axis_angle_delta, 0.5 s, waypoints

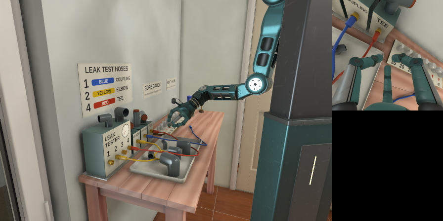R 348 343 895, 42 57 -70, 84 -54 7, 25, tips 0 -22 152, 17 10 152, -18 10 152. Base. Camera -618 563 1211, 95 -19 -24, -19 -98 1

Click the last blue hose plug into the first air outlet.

position: 6.3 -8.3 -1.2; rotation: -0.36 -0.08 -0.93 21.5; gripper: 2.8; thumb: 0.0 -0.1 0.0; index: 0.2 0.1 0.1; middle: -0.1 0.0 0.0
